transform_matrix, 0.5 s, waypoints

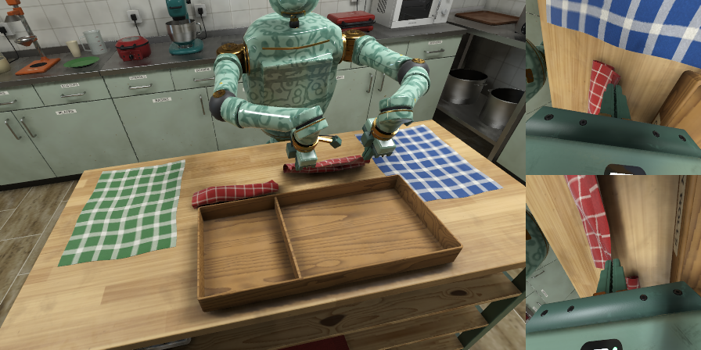R 542 -105 77, -38 2 -92, 92 -1 -38, 2. L 543 121 73, -38 0 -93, 93 -3 -38, 2. Base. Camera 1196 -319 606, -77 11 -63, 20 98 -6
right matrix: 0.019 0.924 -0.382 0.542 1.000 -0.014 0.017 -0.105 0.011 -0.382 -0.924 0.077; gripper: 0.002
left matrix: 0.023 0.926 -0.377 0.543 1.000 -0.026 -0.002 0.121 -0.012 -0.377 -0.926 0.073; gripper: 0.002
base: 0.000 0.000 0.000

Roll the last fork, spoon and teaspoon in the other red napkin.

right matrix: 0.020 0.886 -0.464 0.554 1.000 -0.015 0.015 -0.105 0.006 -0.464 -0.886 0.041; gripper: 0.000
left matrix: 0.022 0.883 -0.469 0.562 1.000 -0.028 -0.005 0.121 -0.018 -0.469 -0.883 0.039; gripper: 0.000
